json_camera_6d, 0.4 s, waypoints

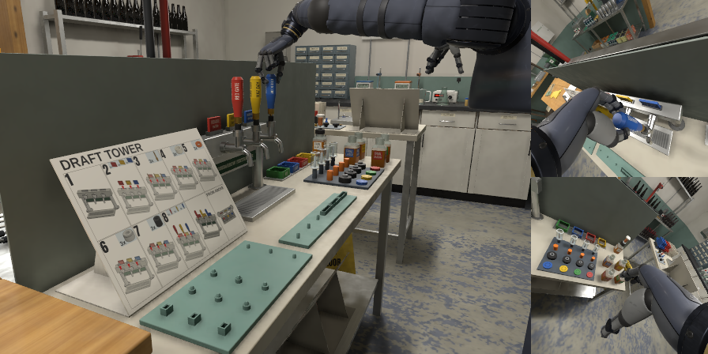R 633 -378 1422, 0 97 26, -65 -19 73, 96, tips 15 -12 123, 21 106 124, 4 106 125, -13 107 122, -28 104 102. L 17 -309 1270, 1 96 28, 94 -10 32, 24, tips 15 -25 124, 24 -65 126, 6 -64 125, -10 -43 56, -22 -42 51. Base. Camera 1233, 0 -97 -26
{"right": {"position": [0.633, -0.378, 1.422], "rotation": [-0.757, 0.172, -0.630, -0.653, -0.195, 0.732], "gripper": 0.096, "thumb": [0.015, -0.012, 0.123], "index": [0.021, 0.106, 0.124], "middle": [0.004, 0.106, 0.125], "ring": [-0.013, 0.107, 0.122], "little": [-0.028, 0.104, 0.102]}, "left": {"position": [0.017, -0.309, 1.270], "rotation": [-0.335, -0.258, 0.906, 0.942, -0.102, 0.319], "gripper": 0.024, "thumb": [0.015, -0.025, 0.124], "index": [0.024, -0.065, 0.126], "middle": [0.006, -0.064, 0.125], "ring": [-0.010, -0.043, 0.056], "little": [-0.022, -0.042, 0.051]}, "base": [0.000, 0.000, 0.000]}

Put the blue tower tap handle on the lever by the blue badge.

{"right": {"position": [0.632, -0.378, 1.422], "rotation": [-0.758, 0.172, -0.630, -0.653, -0.194, 0.732], "gripper": 0.096, "thumb": [0.015, -0.012, 0.123], "index": [0.021, 0.106, 0.124], "middle": [0.004, 0.106, 0.125], "ring": [-0.013, 0.107, 0.122], "little": [-0.028, 0.104, 0.102]}, "left": {"position": [0.015, -0.307, 1.271], "rotation": [-0.007, -0.274, 0.962, 1.000, -0.016, 0.003], "gripper": 0.009, "thumb": [0.016, -0.042, 0.120], "index": [0.022, -0.055, 0.123], "middle": [0.006, -0.057, 0.123], "ring": [-0.010, -0.042, 0.056], "little": [-0.021, -0.041, 0.052]}, "base": [0.000, 0.000, 0.000]}
